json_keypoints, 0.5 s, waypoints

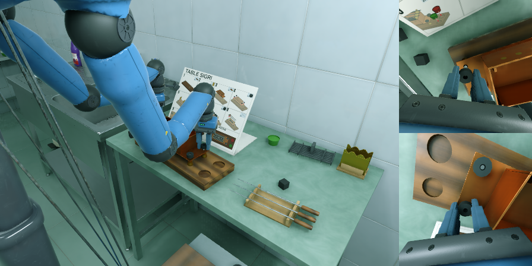R 535 -126 86, 0 0 -100, -34 94 0, 26. L 587 155 109, -1 0 -100, -65 -76 0, 26. Base. Camera -246 -651 704, 70 49 -51, 57 -82 0
{"right": {"points": [534.8, -125.5, 205.9, 542.6, -147.6, 85.9, 527.0, -104.3, 85.8]}, "left": {"points": [588.0, 154.9, 228.7, 572.1, 137.7, 108.7, 602.1, 172.7, 108.6]}, "base": [0.0, 0.0, 0.000]}

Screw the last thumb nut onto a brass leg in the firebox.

{"right": {"points": [534.7, -125.6, 204.9, 540.7, -142.5, 85.0, 528.8, -109.3, 84.9]}, "left": {"points": [587.6, 155.1, 205.5, 575.5, 142.0, 85.6, 598.3, 168.6, 85.5]}, "base": [-0.1, 0.0, 0.000]}
